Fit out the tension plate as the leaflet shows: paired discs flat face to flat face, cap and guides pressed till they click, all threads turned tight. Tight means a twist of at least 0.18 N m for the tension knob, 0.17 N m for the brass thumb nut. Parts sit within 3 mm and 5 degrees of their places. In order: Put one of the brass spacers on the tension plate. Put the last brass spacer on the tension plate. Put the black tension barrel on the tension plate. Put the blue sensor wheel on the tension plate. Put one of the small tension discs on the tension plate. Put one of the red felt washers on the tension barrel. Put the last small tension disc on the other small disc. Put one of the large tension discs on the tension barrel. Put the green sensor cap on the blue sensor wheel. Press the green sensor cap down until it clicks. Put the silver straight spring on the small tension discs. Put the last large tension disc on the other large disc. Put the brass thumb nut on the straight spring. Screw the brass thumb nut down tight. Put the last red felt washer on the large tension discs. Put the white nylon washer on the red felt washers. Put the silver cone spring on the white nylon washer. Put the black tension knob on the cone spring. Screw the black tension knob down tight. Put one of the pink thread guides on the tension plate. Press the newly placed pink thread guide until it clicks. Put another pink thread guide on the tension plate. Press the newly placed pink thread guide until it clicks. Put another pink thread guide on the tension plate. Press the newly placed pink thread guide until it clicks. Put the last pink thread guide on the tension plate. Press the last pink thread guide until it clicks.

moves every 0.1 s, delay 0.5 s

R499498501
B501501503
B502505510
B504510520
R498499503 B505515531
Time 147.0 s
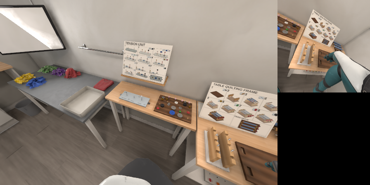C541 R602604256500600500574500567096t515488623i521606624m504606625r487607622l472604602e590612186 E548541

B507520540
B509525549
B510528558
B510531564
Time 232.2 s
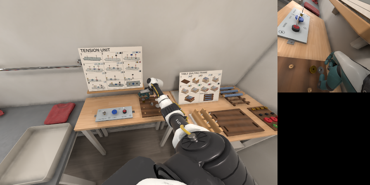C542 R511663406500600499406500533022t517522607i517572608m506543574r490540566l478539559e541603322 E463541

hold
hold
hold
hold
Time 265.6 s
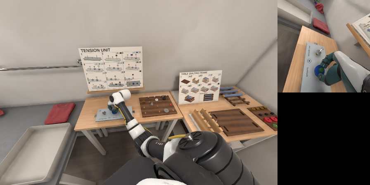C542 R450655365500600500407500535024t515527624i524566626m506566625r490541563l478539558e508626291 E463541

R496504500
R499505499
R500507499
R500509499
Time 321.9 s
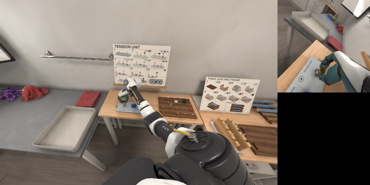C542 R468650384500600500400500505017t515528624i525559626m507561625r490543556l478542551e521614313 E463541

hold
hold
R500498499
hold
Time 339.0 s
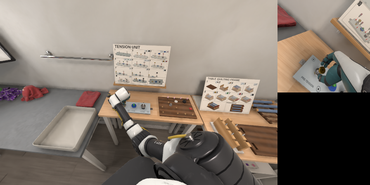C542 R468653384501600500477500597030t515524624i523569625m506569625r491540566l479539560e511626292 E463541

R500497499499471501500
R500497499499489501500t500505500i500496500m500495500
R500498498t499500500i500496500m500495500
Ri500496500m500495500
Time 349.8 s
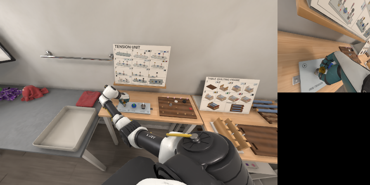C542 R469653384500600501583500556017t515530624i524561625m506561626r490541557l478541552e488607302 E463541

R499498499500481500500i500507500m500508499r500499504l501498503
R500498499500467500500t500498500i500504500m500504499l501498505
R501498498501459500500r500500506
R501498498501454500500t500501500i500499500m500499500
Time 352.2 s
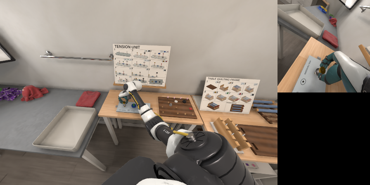C542 R468653384500600500403500525020t515527625i525561626m506563626r491540566l479539560e522618308 E463541

R500499499500549499500t501519494m500491496r500500497
R500499499500549499500r500500497l500500498
R500498499500549499500i498490497r500500497l500500498
R501498499500549499500
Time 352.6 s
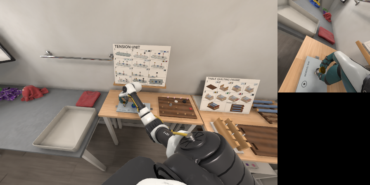C542 R468653384500600500412500547018t515529624i524561626m506563625r490540564l479539558e522621304 E463541

R501498499500549499500r500501497l500501498
R501498499500550499500
R501499499500549499500
R500499499500548499500r499501499l500501499
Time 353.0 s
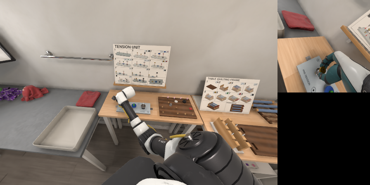C542 R468653384499600499465500594017t515530624i524561625m506563625r490540560l479540555e512626293 E463541

R501498498500546499500
R501498498500541500500
R500499498500535500500t501513497i499493498m500494498
R501498498500521500500t500504499i500498499m500498499
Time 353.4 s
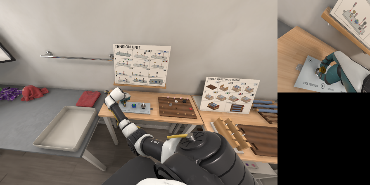C542 R468653384499600499545501590017t515530624i524561626m506563625r490541557l479541552e495618294 E463541

Rt500499500i500501500m500501500
R500498498500501500500t500497500i500504500m500504500
Rt500496500i500507500m500506500r500500501l500499501
Rt500496500i499508500r501498503l501498503
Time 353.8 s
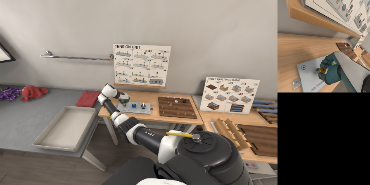C542 R469653384500600500590500545017t515530624i524561626m506563625r490542556l478542551e487603304 E463541

Ri499504500r500499506l500499502
Rt500499500r500499504l501498503
Ri500499500r500500503l500499505
Rr500500502
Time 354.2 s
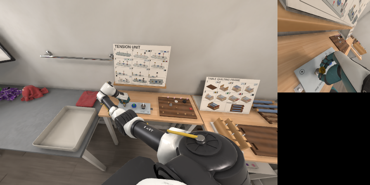C542 R469653384500600500594500533023t515527625i524564626m506566625r490542556l478542551e486601306 E463541

Rr500500502l500500503
R500498498500490500500r500500502
R500498498500475500500r500500502l501500501
R500499498500463500500r500500502
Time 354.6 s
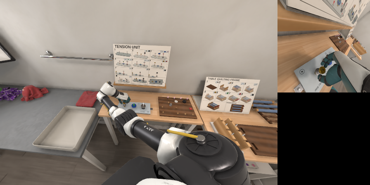C542 R468653384500600500594500533031t515524625i523570626m506569625r490540562l479539555e485601306 E463541

R500498498501457500500
R501499498501453500500
R501499499500452500500
R500498499500451500500
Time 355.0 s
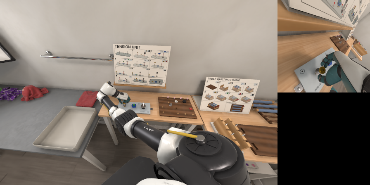C542 R468653384500600500592500538031t515524625i524569626m506569625r490540564l478539559e486603305 E463541

R500498499501451500500
R500498499501451500500
R500498499500451500500
R500498499500451500500
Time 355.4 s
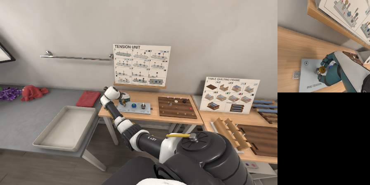C542 R468653384500600500546500589031t515524625i524569626m506569625r490540566l479539559e498620292 E463541

R500499499500451501500
R499499499499451501500
R500498499499451500500
R500497499500456501500t500507500i500494500m500495500
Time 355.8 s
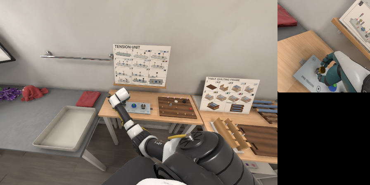C542 R468653384501600500475500597031t515524625i524569626m506569625r490540566l479539559e511626293 E463541

R500497499500473501500
R500498498499490501500t500506500i500494500m500495500
Rt500500499i500494500m500495500
Ri500494500m500495500
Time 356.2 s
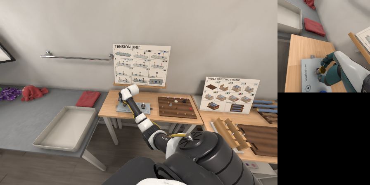C542 R468653384501600500417500556031t515524625i524569626m506569625r490540566l479539559e521621303 E463541

R500499499t500505499i500498499m500499500
R501499499500504499500t501513497i499496498m500498498r500500499l500500499
R501499499500522499500t502520495i499494497m500495497r500500497l500500497
R500499499500540500500t502521493i498490496m500492496
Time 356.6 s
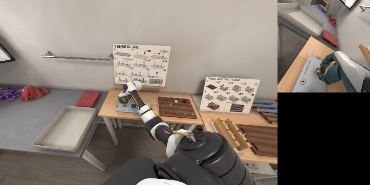C542 R468653384500600501403500525021t515528625i524563626m506565625r490540566l479539559e522618308 E463541

R499498498500548500500t502520494r500500497l501500497
R499498499500549500500t503519494r500500497l501501498
R499499500500549500500l501501498
R500498499501549499500i498490497r500500497l500500498
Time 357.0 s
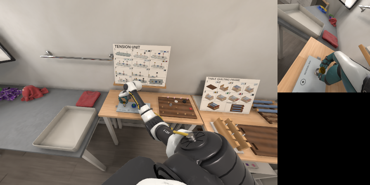C542 R468653384500600500404500527019t515529625i524562626m506563625r490540566l479539559e523618308 E463541

R500498499501550499500
R500498499500550499500r500501497l500500498
R500498499500549499500
R500498499500549499500
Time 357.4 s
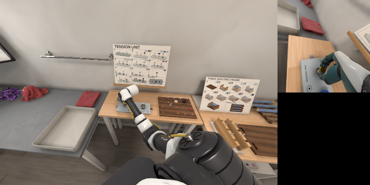C542 R468654384500600499446500584017t514531624i524562625m506563625r490540561l479540555e514626294 E463541

R500498499500549500500t504518494r499501499l500501499
R500499499500548500500
R500498499500543499500
R500498499500541499500r500501499l500501499
